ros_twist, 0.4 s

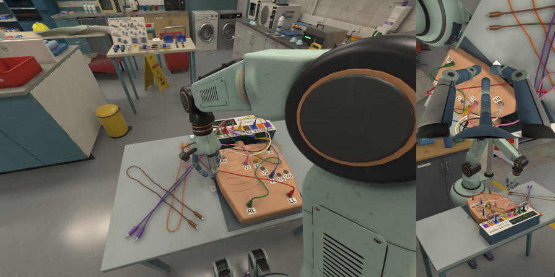R 328 120 132, -40 -7 -92, 90 15 -40, 20, tips 0 -18 147, 16 9 147, -15 9 146. Base. Head -13 46. Camera 56 192 587, 68 -16 -72, -22 -97 0

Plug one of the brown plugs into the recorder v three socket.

twist: {linear: {x: -0.052, y: 0.144, z: -0.063}, angular: {x: -0.12, y: 0.43, z: 0.52}}
gripper: {position: 0.020}
thumb: {thumb_x: 0.000, thumb_y: 0.000, thumb_z: 0.000}
index: {index_x: 0.000, index_y: 0.000, index_z: 0.000}
middle: {middle_x: 0.000, middle_y: 0.000, middle_z: 0.000}
cmd_vel: {linear: {x: 0.000, y: 0.000}, angular: {z: 0.000}}
head: {pan: 0.00, tilt: 0.00}
